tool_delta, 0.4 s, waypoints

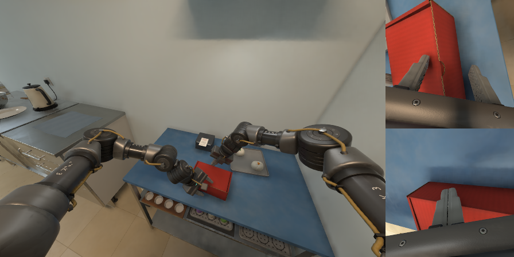R 119 589 484, -35 92 17, 90 38 -23, 0. L 66 601 348, 58 80 15, -62 55 -56, 64. Base. Camera 671, 0 58 82, 100 0 0

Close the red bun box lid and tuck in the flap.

R501516494500501503505 L510496510497501502499 B500500500
